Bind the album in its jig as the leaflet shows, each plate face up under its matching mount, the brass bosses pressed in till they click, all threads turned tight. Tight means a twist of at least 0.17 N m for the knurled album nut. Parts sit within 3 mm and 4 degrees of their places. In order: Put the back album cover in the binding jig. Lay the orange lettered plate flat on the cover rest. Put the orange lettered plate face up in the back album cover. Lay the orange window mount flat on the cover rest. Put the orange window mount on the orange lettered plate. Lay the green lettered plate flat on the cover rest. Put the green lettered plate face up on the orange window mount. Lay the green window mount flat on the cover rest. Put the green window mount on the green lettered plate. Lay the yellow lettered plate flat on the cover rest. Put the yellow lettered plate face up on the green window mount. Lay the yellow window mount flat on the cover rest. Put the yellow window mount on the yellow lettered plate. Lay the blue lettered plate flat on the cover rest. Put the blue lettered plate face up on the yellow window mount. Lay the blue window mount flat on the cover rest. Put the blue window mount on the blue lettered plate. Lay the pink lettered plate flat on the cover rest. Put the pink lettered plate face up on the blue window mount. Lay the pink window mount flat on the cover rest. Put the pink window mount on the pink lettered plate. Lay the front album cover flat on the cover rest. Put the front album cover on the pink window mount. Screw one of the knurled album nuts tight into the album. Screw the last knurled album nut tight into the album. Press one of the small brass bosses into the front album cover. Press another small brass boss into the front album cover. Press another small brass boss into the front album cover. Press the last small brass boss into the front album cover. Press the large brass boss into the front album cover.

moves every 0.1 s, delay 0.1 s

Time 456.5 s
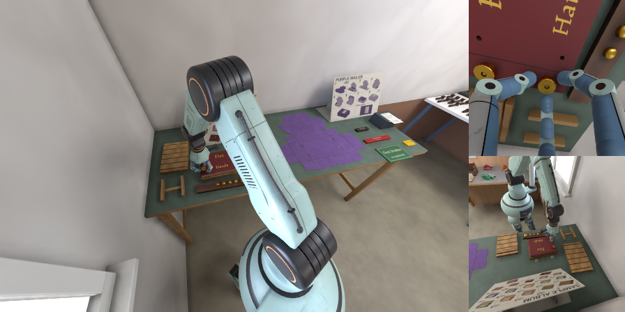C550 R460666369501600500519500402032t500476647i521512647m479512646e494538324 E457550

R500500500500468501500
R500500500500489501500
hold
hold
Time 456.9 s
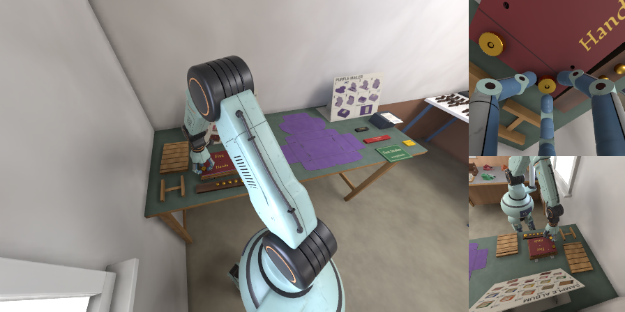C550 R460666369500600500546500411032t500476647i521512647m479512646e494538324 E457550

Rt500505500i495498500m504498500
hold
R500500500500501500500t500505500i495497500m504498500
Rt500505500i495497500m504498500
R500500500500501500500t500501500i499499500m504498500
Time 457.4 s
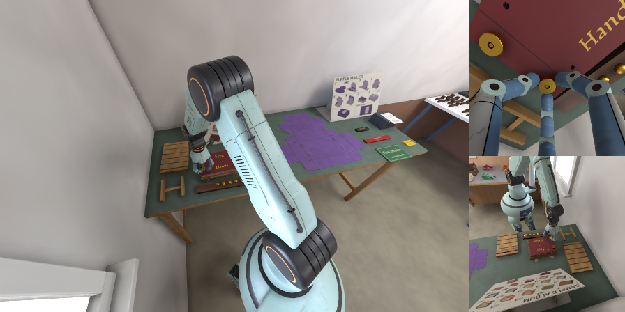C550 R460666369500600500546500411024t500480647i517510647m483510646e494538324 E457550

R500500499500505500500m502499500
R500500499500524499500t500509495i487493493m510494494
R500500500500544499500t500517492i479488488m518489489
R500501500500553500500t500519490i477487485m520488486
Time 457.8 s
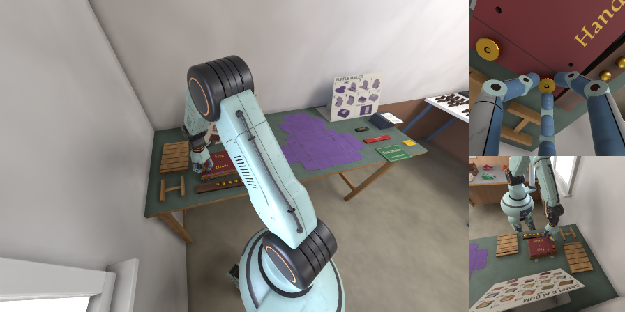C550 R460666369501600500521500402020t500481646i516509647m486509646e494538324 E457550

R500500500501554500500t500520489i475486483m521486485
R500500500500556500500t500522488i473485481m523485483
R500500500500556500500t500523487i472485480m525484482
R500499500500556500500m524484482
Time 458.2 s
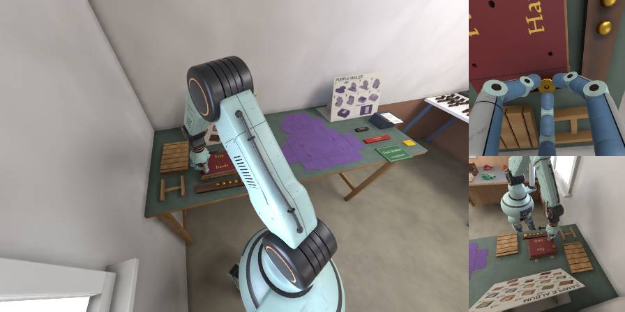C550 R460666369500600500451500413018t500482646i515508646m486509645e494538324 E457550

R500499499500554500500
R500500499500556500500
R500500499500556500500
R500499499500555500500
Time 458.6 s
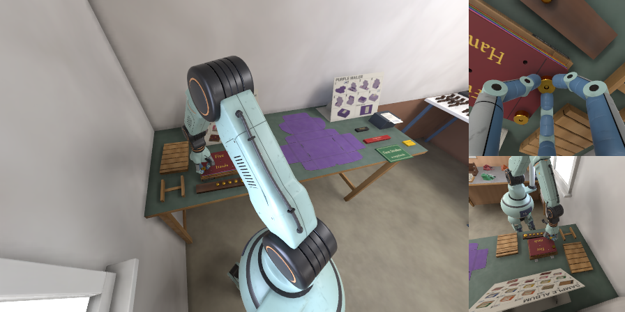C550 R460666369500600500402500480018t500483646i515508646m486508645e494538324 E457550

R500499499500554500500
R500500499500555500500
R500500499500552500500
R500499499500532500500
